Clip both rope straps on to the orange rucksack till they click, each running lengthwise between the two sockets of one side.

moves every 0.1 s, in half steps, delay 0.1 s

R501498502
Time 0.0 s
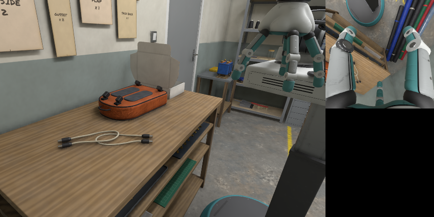C523 R564521359500600500428500431158t500410647i585472647m553573647r447573647l415472647e623411428

Ri502499499l498499499
Ri510497495l490497495
Ri519494489l481494489
Ri518494489l482494489
Ri516495489l484495489
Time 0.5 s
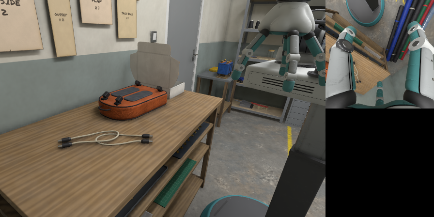C523 R564521359500600500428500431158t500410647i601467638m553573647r447573647l399467638e623411428

Ri512496491l488496491
hold
hold
hold
R501504504
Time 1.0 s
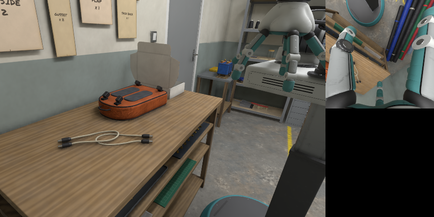C523 R564521359500600500428500431158t500410647i613463629m553573647r447573647l387463629e623411428

R501514504e499516498
R501528502e499532498
R501542502e497542497
R501552502e495542493
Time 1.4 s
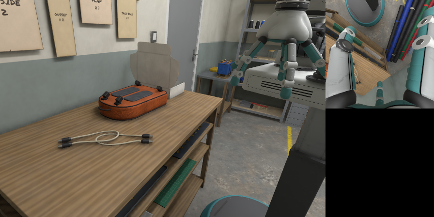C523 R564527359500600500428500431158t500410647i613463629m553573647r447573647l387463629e622417428

R501548504e496542495
R501538504e499542498
R501538504e500542500
R501540502e499542498
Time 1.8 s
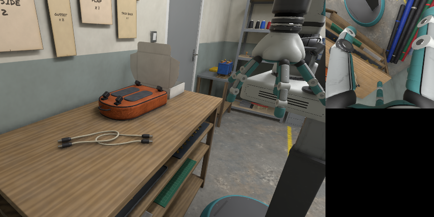C523 R564537359500600500428500431158t500410647i613463629m553573647r447573647l387463629e622426428

R501540502e499542498
R503540501e499542498
R503540501e499542498
R501536502e500542500
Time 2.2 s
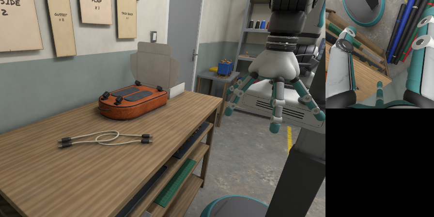C523 R564546359500600500428500431158t500410647i613463629m553573647r447573647l387463629e622435428

R501524502e503540503
R501510502
hold
hold
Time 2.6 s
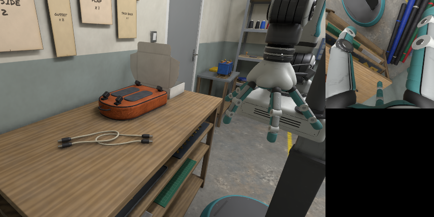C523 R564549359500600500428500431158t500410647i613463629m553573647r447573647l387463629e623440428

hold
R501500504
hold
B500505500
B501515500
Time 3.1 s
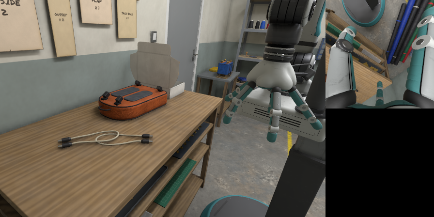C523 R564550359500600500428500431158t500410647i613463629m553573647r447573647l387463629e622440428

B501527500
R495502498 B502537500
B502545500
B502550500
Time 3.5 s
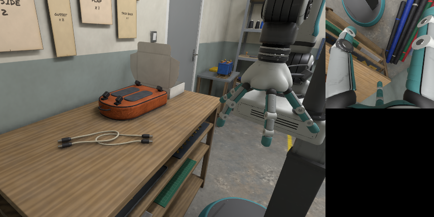C523 R554550351500600500428500431158t500410647i613463629m553573647r447573647l387463629e611440418

B502552500
B502552500
B502549500
B502543500
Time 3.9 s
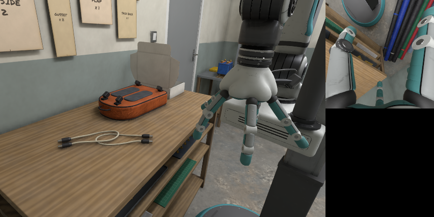C523 R537550336500600500428500431158t500410647i613463629m553573647r447573647l387463629e594440404

B502535500
B501526500
B500514500
hold
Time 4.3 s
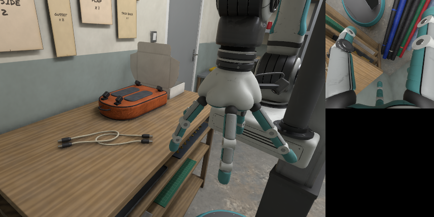C523 R527550327500600500428500431158t500410647i613463629m553573647r447573647l387463629e586440396

hold
hold
hold
hold
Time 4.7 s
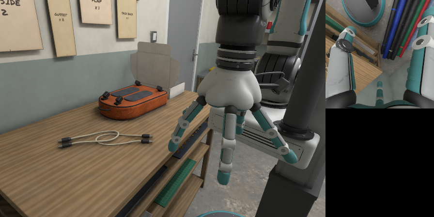C523 R528549327500600500428500431158t500410647i613463629m553573647r447573647l387463629e586440396

hold
hold
hold
R489502510t500503500m498498500r502498500
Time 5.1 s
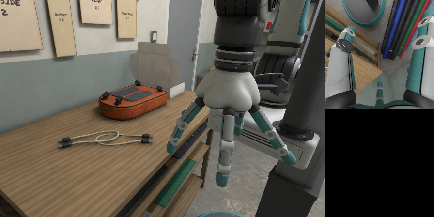C523 R527550327500600500428500431158t500410647i613463629m553573647r447573647l387463629e586440396

R473508520501500497500t500507500m496495500r504495500
R455514533t500510500m495492500r505492500
R436518546503498497500t500510500m494491500r506491500
R419524563502494495500t500509500m494491500r506491500
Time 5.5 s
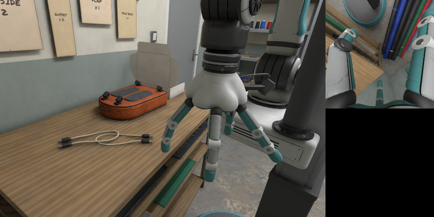C523 R520552332502600501428502431147t500419647i613463629m548566647r452566647l387463629e581441394

R403528573502490493500t500507500m494492500r506492500
R397530580500484494500t500505500m494491500r506491500
R397532580499478496500t500505500m493491500r506491500
R398532582497474497500t500506500m493491500r507491500
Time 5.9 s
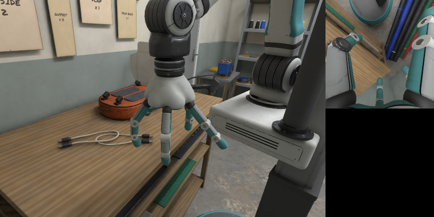C523 R499558347507600502435506424124t500428647i613463629m541556647r459556647l387463629e568444391

R398530582495470498500t500507500m493491500r507491500
R397530580494464500500t500508500m494491500r507491500
R397530580494460502500t500508500m493491500r507491500
R397532580495458504500t500508500m493491500r507491500
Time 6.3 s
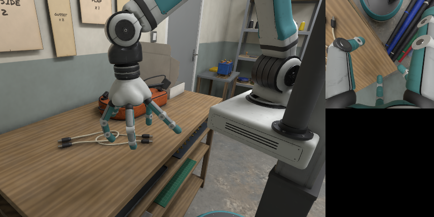C523 R476565364509600499455504411101t500436647i613463629m533545647r467545647l387463629e551451393

R397532580493456505500t500508500m493490500r507491500
R399530579492456507500t500508500m493490500r507490500
R399530581493454509500t500510500m493490500r507490500
R399532579495454510500t500511500m493490500r507490500
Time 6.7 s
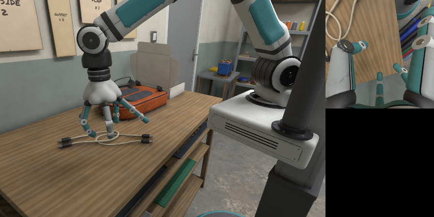C523 R454572381507600496486497401076t500446647i613463629m525534647r475534647l387463629e536462398

R398532577496456512500t500511500m493490500r507490500
R398534577497458516500t500511499m493490499r507490499
R401534578498460518500t500511499m496495499r504495499
R404536575500462517500t500511500m496495500r504495500
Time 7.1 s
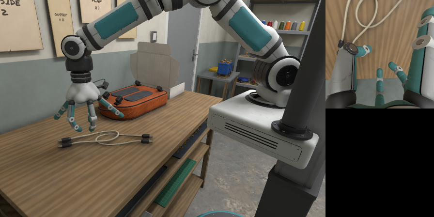C523 R431580398501600494518494402048t500460647i613463629m517523647r483523647l387463629e522476405

R407538572500466517500t500511500r503496500
R418536561502474516500t500511500m498497500r502497500
R434532552504480516500t500504498m497496498r503496498
R453522536502488512500t500510495i497501502m493490495r507491495l503501502
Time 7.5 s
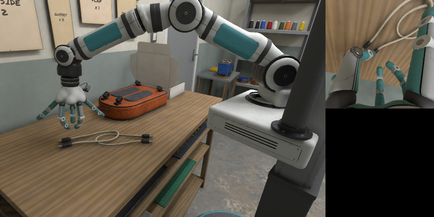C523 R412589412492599493540497409033t500473646i613463629m514519647r486519647l387463629e513494412

R471512521501492508500t500502500i500500499m500500501r500500501l500500499
R486504509t500500501i501500499m500499500r500499500l499500499
Rt500505498i498501502m497496498r502496498l502501502
Rt500499502i501500499m502503501r498503501l499500499
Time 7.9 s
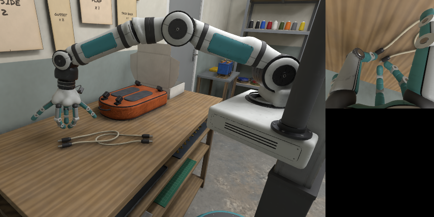C523 R406592417488599493545499411026t500476645i612463629m512516646r488516646l388463629e511499413

Rt500500502
hold
hold
R504496499
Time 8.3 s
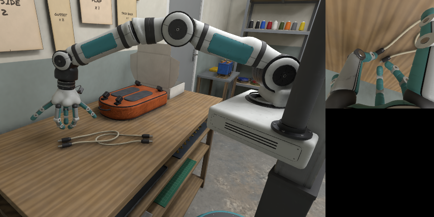C523 R406592416488599493545500411029t500477647i612464629m513518647r487518646l388464629e511499413

R506494500
hold
hold
hold
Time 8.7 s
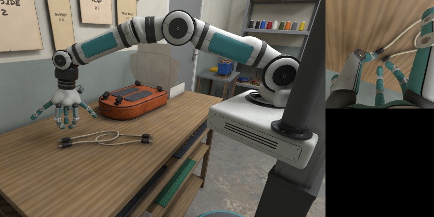C523 R406591416488599494545500411030t500477647i612464629m513518647r487519647l388464629e511498413

R501506497
R501516496
R500532494500498500500
R498542494
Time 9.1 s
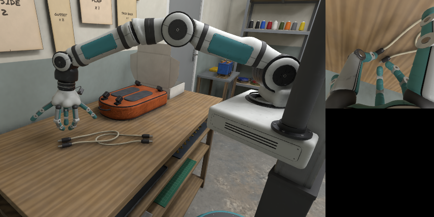C523 R406594416488599493545500411030t500477647i612464629m513518647r487519647l388464629e510501413

R497550492501498502500
R495548493501498502500
R499540496
R499530498
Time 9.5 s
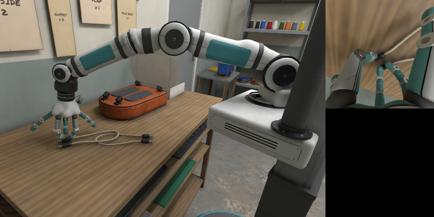C523 R404605414488599494547500412030t500477647i612464629m513518647r487519647l388464629e508509412

R501516497
R502508499
Rt500502500m499499501r501499500
Rt500505500m497497501r503496500
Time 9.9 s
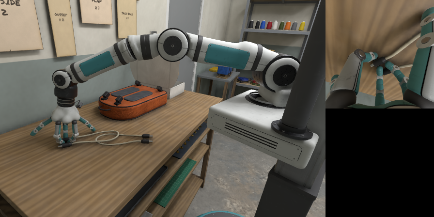C523 R404608414488599494547500412029t500477647i612464629m513518646r487519647l388464629e508511412

Rt500505500m495494501r505493500
Rt500505500m498497501r503496500
Rt500505500m498497501r503495500
Rt500506497m499497498r503496497
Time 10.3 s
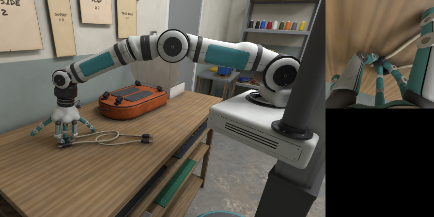C523 R404608414488599493547500412018t500482647i612464629m509513646r490514647l388464629e508511412

Rt500516490i498500502m493489492r508488491l502500502
Rt500524483i496501504m488482486r513482485l504501504
Rt500523484i494502505r511483487l506502505
Rt500525483i494502505m489481486r511482487l506502505
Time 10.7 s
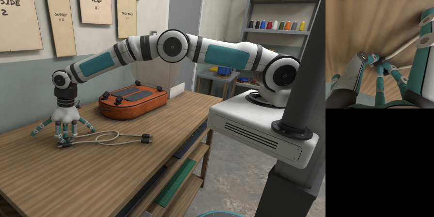C523 R404608415487599494547500411013t500485646i610464631m507512645r493512645l390464631e508511412

Rt500525482i494502505m488480485r511481486l506502505
Ri494502505l506502505
Rt500526481l506502504
R506500498i494502505m489480485r510481486l506502504
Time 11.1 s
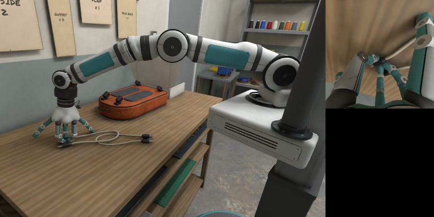C523 R404608415488599494547500412013t500485646i607465634m507512645r493512645l397466637e508511412

R506492498l506502504
R506482500i494502505l507502504
R509460507501498502500i494503504r510480486l507502504
R516436515503496501500t500521486i494502504m492483488r507484490l507502504
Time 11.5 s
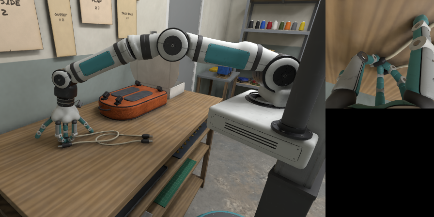C523 R404606414488599494547500412013t500485646i602467638m507512645r493512645l404469642e509507412

R526412525507492502500t500518488m494485490r505486492l506502503
R533398533511490502500i495502503
R538386541517486505500t500520487m493484490r506485491
R542382551519484506500t500523485m492482488r508483490
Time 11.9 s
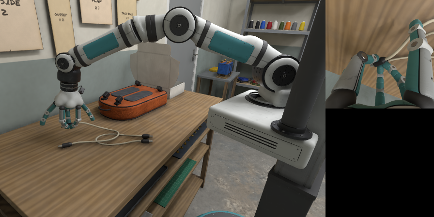C523 R409587421486599500552507415013t500484646i596469642m507512645r493512645l411471645e516487413

R543386559521482505500t500525482i497501501m490480486r509482487
R543392567523480505500t500526481m490479485r509481487
R541402579525480506500i497501501r509481486
R540410588527482505500i497501501
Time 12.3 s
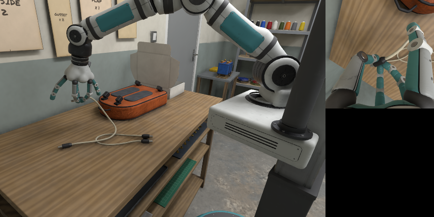C523 R418564435480597513563523426013t500484646i592470644m507512645r493512645l411471645e529469415

R542426598527484503500
R539442607528484501500
R539464615526486497500t500524483i499500501m492480486r507482488
R537484621525486493500t500520487i499500501m494483490r504486492
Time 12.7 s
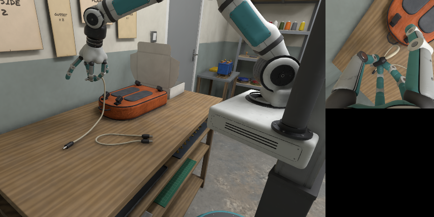C523 R425549457475592529571538440013t500484646i589471645m507512645r493512645l411471645e537461420

R535506621524488491500m495484490
R534528617523490487500t500522486m493482489r505485491
R531550610521490486500t500524483m492480486r506482489
R525566599518490485500t500527481m490478484r508480487
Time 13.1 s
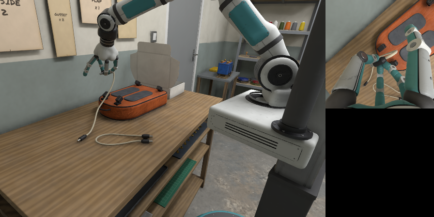C523 R432552483479588542579541453013t500484646i589471646m507512645r493512645l411471645e536464427

R518578579514490484500m491478484
R510580556510490486500
R503572531507492489500r507481487
R501558515504496492500t501525483m492480486r506482489
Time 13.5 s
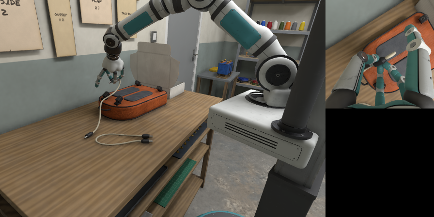C523 R435569499485586548586535463013t500484646i588471646m507511645r493511645l411471645e529474434

R501536502502498495500t501519488i499500500m496484490r502486493l501501501
R499518498
R501504496i500500499
hold
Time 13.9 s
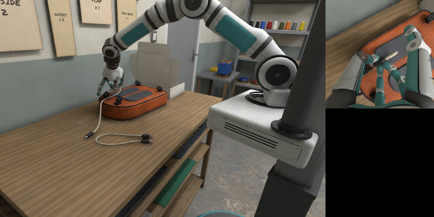C523 R434577500488586550588533465013t500484646i587471646m507511645r493511645l412472646e527477434

Rl499499499
hold
R502498499
R501500496
R499502492
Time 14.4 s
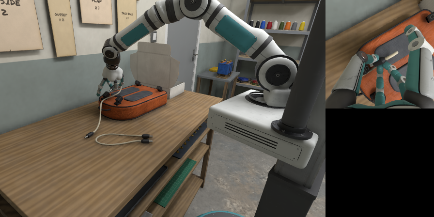C523 R434577500488586550588533465013t500484646i588471645m507511645r493511645l411471645e527477434

R498504488
R497504486t501520487i501500500m497483490
R495504487
R496504489
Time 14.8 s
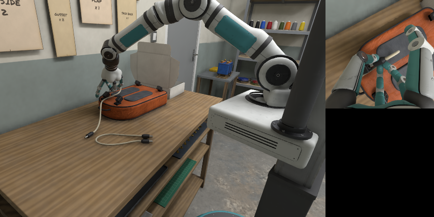C523 R433578497488586550588533465013t500484646i589471645m508511645r493511645l411471645e526478433

R497502492
R500502494t501522486m495483490
R501502496t501525483m494481487r503484491
Rt501527480m492479485r504482489
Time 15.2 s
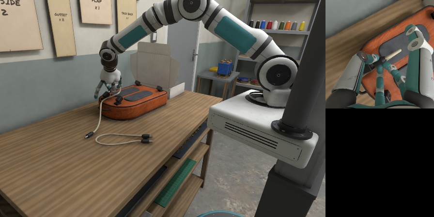C523 R432579496488586550588533465013t500483646i589471645m508511645r493511645l411471645e525479433

Rt501528479m491478484r505481488
Rr505481489
Rt501527480m492478485
R501502496
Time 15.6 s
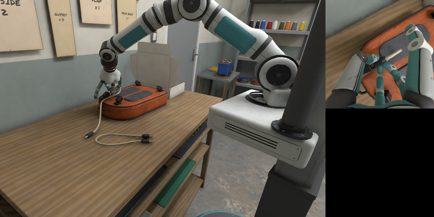C523 R432579496488586550588533465012t500484646i589471645m508511645r493511645l411471645e525479433

R500504494
R497506492
R497506491
R495508487t501527480r503482489
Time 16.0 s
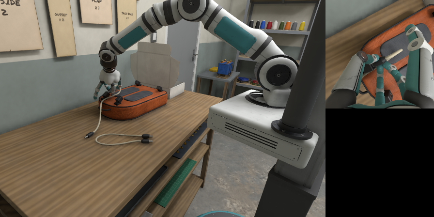C523 R431580495488586550587533465012t500484646i589471645m508511645r493511645l411471645e525480432

R493512486
R493512486
R496510489
R496510489t501528480m491478484r502482490
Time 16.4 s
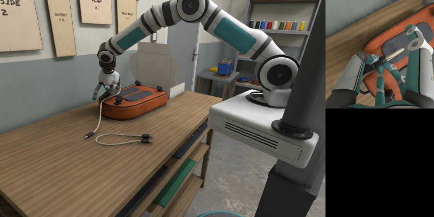C523 R431580494488586550587533464012t500484645i589471645m509510645r494511644l411471645e524481432

Rt500527481m486482485r511482485
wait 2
R499506492
R501502496
R504498499
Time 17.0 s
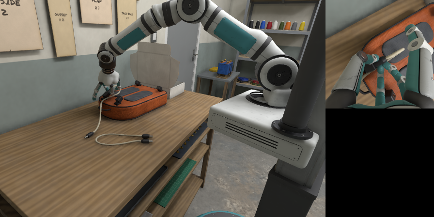C523 R430581494488586550587533464012t500484645i589471645m508511645r495511644l411471645e524481432

R507496502
R507496502
R505496502
hold
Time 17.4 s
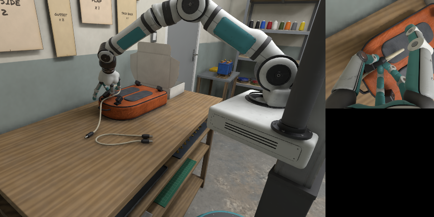C523 R431580494487586550588533465012t500484645i589471645m507511645r494511644l411471645e524480432

R504496501t500524483m490483487r510483487
Rt500519488i499500501m493487491r508487491l501501501
Rt500520487r509486490
Rt500524484m491483488r511483487
R504498501t500527481m489481486r512481485
R504498499t500521487m492485490r510486489
Rt500507496m497495497r503495497
Rt500499500m500501500r499500500
Rr499501500
Rt500500499m501501500
Rt500500499r500501500
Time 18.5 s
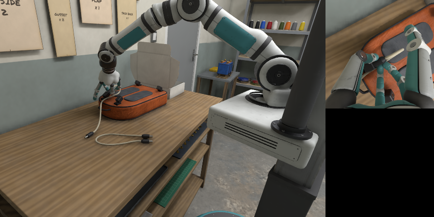C523 R431580494488586550588533465017t500481646i588471646m508513645r493513645l412472646e525480432

Rt500498500m502502500r499502500
Rt500497500m502503500r498503500
hold
Ri507498496m502503500r497503500l493497496
Ri513496492m503503501r497503501l487495492
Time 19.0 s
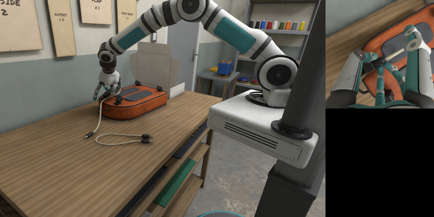C523 R431580494488586550588533465023t500478646i589471645m510516645r491516645l411471645e525480432

R503492497i519494488r497502501l484495491
R504486494t500499501i515495490r497502502l484495490
R507474489i512496491m502501501l488496491
R509468488i507498494
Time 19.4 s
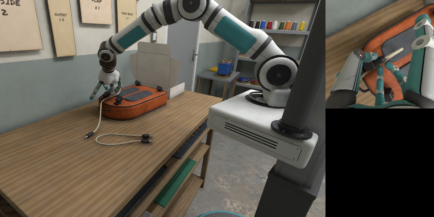C523 R431578493488586550588533465029t500477647i608465633m512518646r487518646l392465634e525478431

R509470488
R508478493i503499498l496499496
R505486496
hold
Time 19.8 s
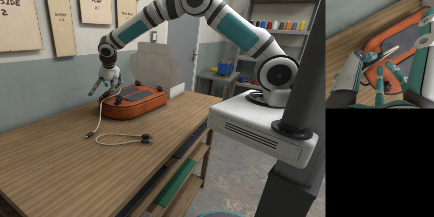C523 R432573491487586550588533465029t500477647i613463629m513518646r487518647l390464632e527475430

Rl496499496
Rl497499498
R504496499
R504494492497506503500l498499498
R500492483495512508500
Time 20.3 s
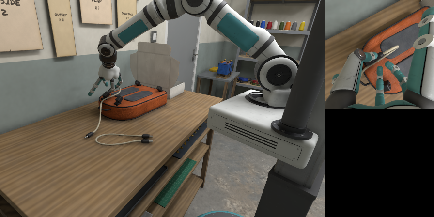C523 R432573491488586549587533464030t500477647i613463629m513518646r487518647l388464630e527475430

R496488472492522513500
R497488461488532519500
R496490453484544525500
R494492449482552526500
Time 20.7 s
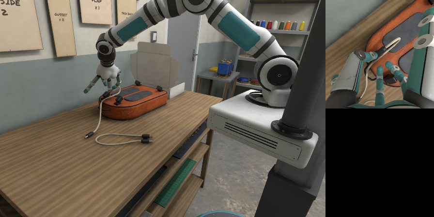C523 R431572484487588545574539446030t500477647i613463629m513518646r487518647l387463629e528473427

R494498449480556526500
R498502452479556525500
R499506456478558523500
R498506458480558522500
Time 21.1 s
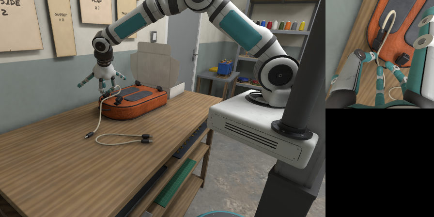C523 R430572473487592537537539416030t500477647i613463629m513518646r487518647l387463629e528472425

R498508460480560520500
R501508461479560518500
R502508463478560516500
R500508464478560516500
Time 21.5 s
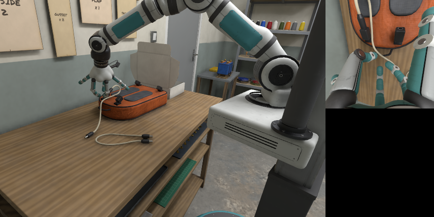C523 R429574464488595528491528404030t500477647i613463629m513518646r487518647l387463629e527473423

R499510462479560514500
R499510462481562511500
R500510464480562509500
R500508466480562509500
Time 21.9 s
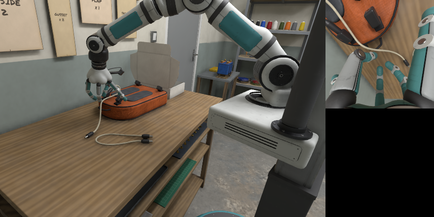C523 R428577456490598519447511416030t500477647i613463629m513518646r487518647l387463629e526474423

R500510464480562509500
R499510462479562507500
R499512462480562503500
R499514462480562503500
